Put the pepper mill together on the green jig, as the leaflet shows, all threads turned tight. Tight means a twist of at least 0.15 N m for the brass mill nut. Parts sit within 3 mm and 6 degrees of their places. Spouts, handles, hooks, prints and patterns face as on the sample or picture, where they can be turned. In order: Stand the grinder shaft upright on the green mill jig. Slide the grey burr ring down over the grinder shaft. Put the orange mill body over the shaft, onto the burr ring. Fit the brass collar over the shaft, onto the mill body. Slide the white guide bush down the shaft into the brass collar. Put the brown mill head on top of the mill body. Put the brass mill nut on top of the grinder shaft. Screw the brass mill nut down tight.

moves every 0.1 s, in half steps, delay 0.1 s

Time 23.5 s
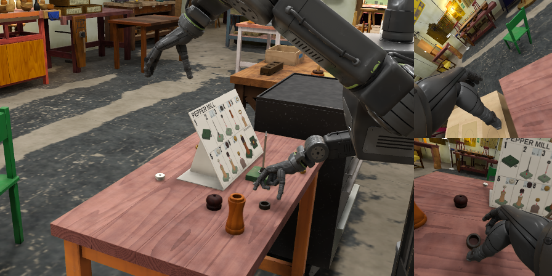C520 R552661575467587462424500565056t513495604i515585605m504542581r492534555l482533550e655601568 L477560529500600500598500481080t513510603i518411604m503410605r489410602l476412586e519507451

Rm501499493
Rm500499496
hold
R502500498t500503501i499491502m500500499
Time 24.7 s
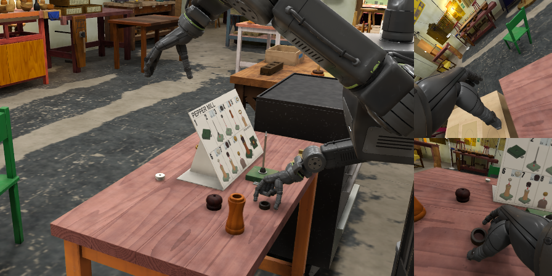C520 R550669574467587462424500565043t513499605i513573605m505537563r492534555l482533550e652605566 L477560529500600500598500481080t513510603i518411604m503410605r489410602l476412586e519507451

R502502498i500495500
Rt500504500i500495500
Rt500504500i500495500
Rt500504500i500495500
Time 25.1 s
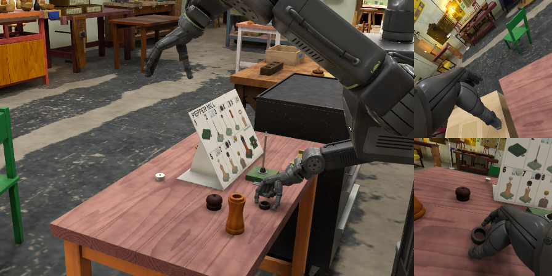C520 R550670573467587462424500565035t513505605i513568605m505537563r492534555l482533550e651606565 L477560529500600500598500481080t513510603i518411604m503410605r489410602l476412586e519507451

Rt500504500i500495500
Rt500504500i500495500
Rt500504500i500495500
Rt500504500i500495500
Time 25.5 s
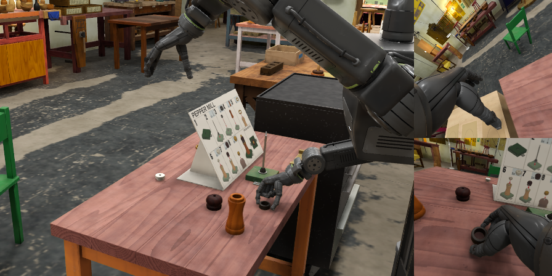C520 R550670573467587462424500565027t513509605i513562605m505537563r492534555l482533550e651606565 L477560529500600500598500481080t513510603i518411604m503410605r489410602l476412586e519507451

Rt500505500i500495500
Rt500505500i500494500
Rt500505500i500494500
Rt500503500i500496499
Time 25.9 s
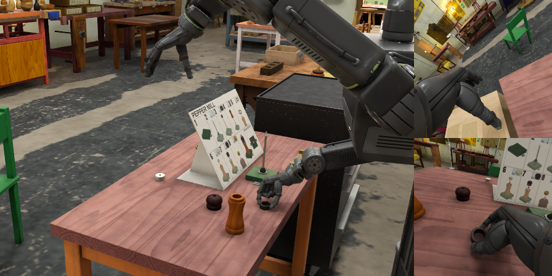C520 R550670573467587462424500565021t513513605i513557606m505537563r492534555l482533550e651606565 L477560529500600500598500481080t513510603i518411604m503410605r489410602l476412586e519507451

Rt500509499i501491497m500500498r500500499l500501499
Rt501515497i502486495m500500497r500500497l501500498
Rt501516497i502485496
Rt501517497i502485496m500500497l501500498
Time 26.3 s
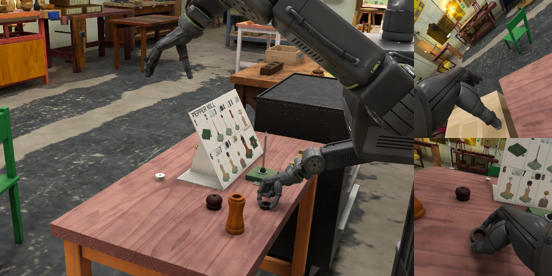C520 R550670573467587462424500565019t513514605i513556605m505537560r492534553l482533548e651606565 L477560529500600500598500481080t513510603i518411604m503410605r489410602l476412586e519507451

R502490498m500500497r500500498l501500498
R502478498i503484495r500500498
R492456505m500500497r500500498l500500498
R479434514500502500500
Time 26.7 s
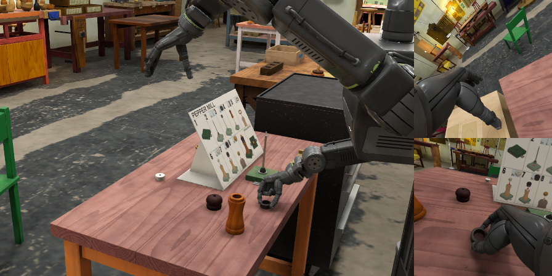C520 R550669573467587462424500565019t513514605i513556606m505537557r492534551l483533546e652605565 L477561529500600500598500481080t513510603i518411604m503410605r489410602l476412586e519507451

R455422533500504500500m500500498r500500498l500500498
R431422550500508500500m500500498r500500498l500501498
R419422567500510500500e438524559
R420422579500512500500e433518568
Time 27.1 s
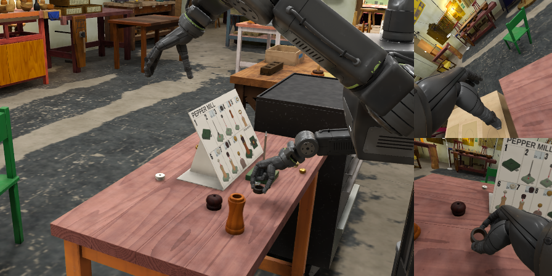C520 R541656581466587463426500568019t513514605i513556606m505537554r492533549l482534544e647607571 L477560529500600500598500481080t513510603i518411604m503410605r489410602l476412586e519507451

R437414589500512502500m500501498r500501499l500501499
R460408597500514502500
R486404598500512502500
R507402598502512500500
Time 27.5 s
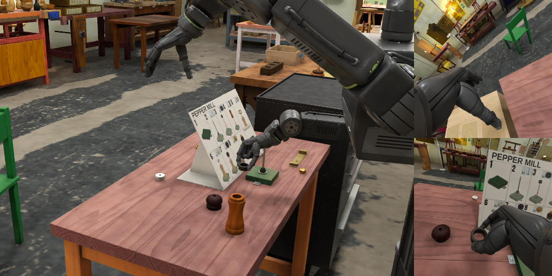C520 R533644594464586465431501572020t513514605i513556606m505538552r492534548l482535543e640607580 L477561529500600500598500481080t513510603i518411604m503410605r489410602l476412586e519507451

R530404595502512500500r500501499
R552408589500514500500
R575416580500514500500
R594426572500512502500
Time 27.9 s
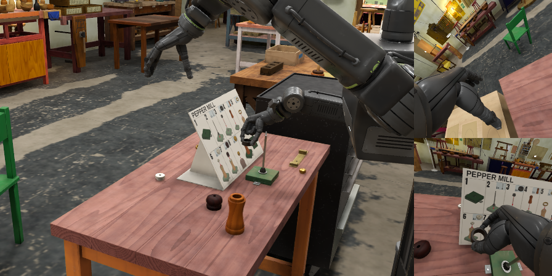C520 R537629610462587467436501577020t512514605i513556606m505538552r492535547l482535543e642599589 L477561529500600500598500481080t513510603i518411604m503410605r489410602l476412586e519507451

R595450574502512500500
R583478582502512500500
R561500576502510500500e516496484
R535514561500508500500t502517496r499501500e498514486
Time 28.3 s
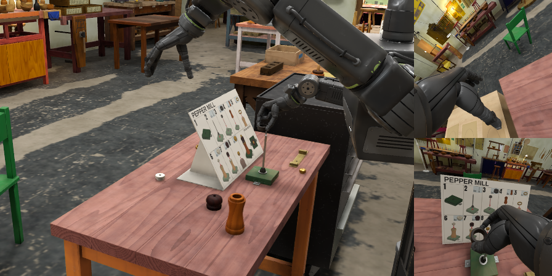C520 R551622622460587470441500581020t512514605i513556606m505538552r492535547l482535543e651592587 L477560529500600500598500481080t513510603i518411604m503410605r489410602l476412586e519507451

R518516538e491520489
hold
R505504506502502500500
hold
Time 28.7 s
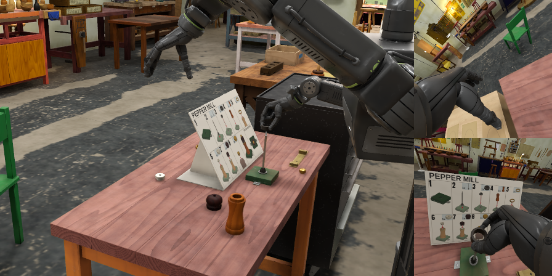C520 R554624629459586471443501582020t513515604i513556606m505538552r491536547l482535543e651594585 L477561529500600500598500481080t513510603i518411604m503410605r489410602l476412586e519506451

hold
hold
R502508498
R504522496
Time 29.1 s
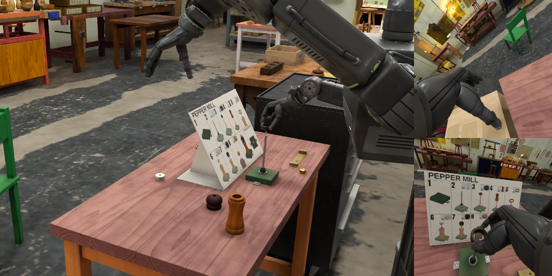C520 R554624629459587472443500583020t513515604i513556606m505538552r491536547l482535543e651594585 L477560529500600500598500481080t513510603i518411604m503410605r489410602l476412586e519506451

R504544496
R506568495
R504592498
R504610498
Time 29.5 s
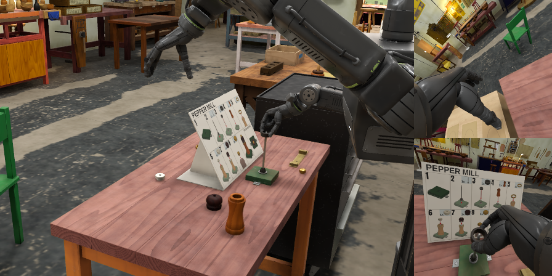C520 R555632629459587472443500582020t513515604i513556606m505538552r491536547l482535543e651596583 L477560529500600500598500481080t513510603i518411604m503410605r489410602l476412586e519506451

R502620498
R502620498
R502606496
R504588496
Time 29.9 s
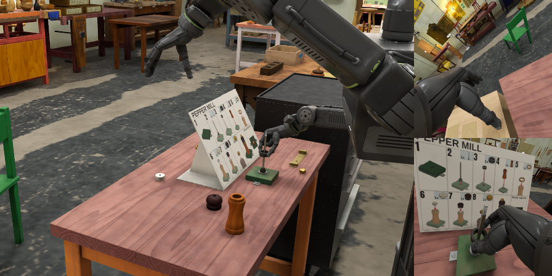C520 R554651629459586471443500582020t513515604i513556606m505538552r491536547l482535543e648601581 L477560529500600500598500481080t513510603i518411604m503410605r489410602l476412586e519506451

R504564498
R504544498
R502530498
R502522498t502512498i501488497
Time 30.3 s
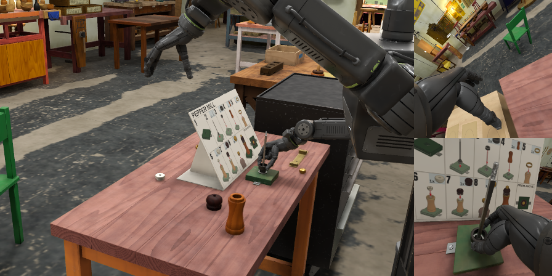C520 R555662629459587472443500582020t513515604i513556606m505538552r491536547l482535543e645604580 L477560529500600500598500481080t513510603i518411604m503410605r489410602l476412586e519506451

Rt500504499i500496499
Rt500499500i500501500
R502500498
Rt500499500i501502500
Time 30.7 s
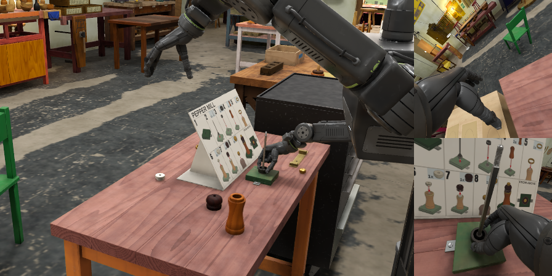C520 R555664629459587472443500582022t513513604i513557606m505538552r491536547l482535543e644605580 L477560529500600500598500481080t513510603i518411604m503410605r489410602l476412586e519506451

Rt500498500i501502500
Rt499495500i500507500m500500502r500499501l500500501
Rt499494500i499509500m500499505r500499504l501498502
Rt499498500r500499503l500499504
